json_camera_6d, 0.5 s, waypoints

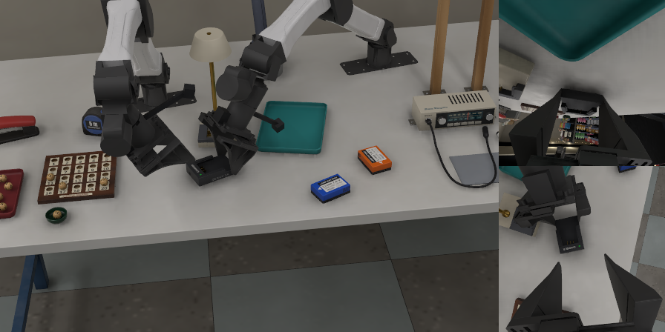R -139 -35 1736, 47 58 67, 47 48 -74, 75. L -45 -8 1855, -48 83 27, 46 51 -73, 65. Camera 1105, -5 -80 -59
{"right": {"position": [-0.139, -0.035, 1.736], "rotation": [0.752, -0.658, 0.049, 0.467, 0.479, -0.743], "gripper": 0.075}, "left": {"position": [-0.045, -0.008, 1.855], "rotation": [0.745, 0.224, 0.628, 0.461, 0.507, -0.728], "gripper": 0.065}}

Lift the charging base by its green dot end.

{"right": {"position": [-0.139, -0.035, 1.736], "rotation": [0.751, -0.658, 0.050, 0.468, 0.478, -0.743], "gripper": 0.075}, "left": {"position": [-0.045, -0.008, 1.855], "rotation": [0.745, 0.224, 0.628, 0.461, 0.507, -0.728], "gripper": 0.075}}
